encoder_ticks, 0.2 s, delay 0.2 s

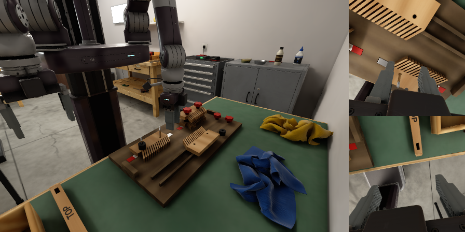R joints 26 24 22 129 3 5 -28, 300 -305 208, 0 0 -100, -2 -100 0, 94. L joints -25 50 24 85 1 22 42, 435 12 118, -1 0 -100, 30 -95 0, 42. Torso joints 825. Base. Camera 755 -355 395, -58 68 -46, 76 64 -1
2344,2325,2293,3513,2083,2107,1729,94,1762,2616,2318,3016,2056,2293,2527,42,825,0,0,2048

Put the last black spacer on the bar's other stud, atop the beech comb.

2345,2325,2293,3514,2083,2107,1729,94,1930,2662,2286,2945,2039,2352,2570,42,825,0,0,2048
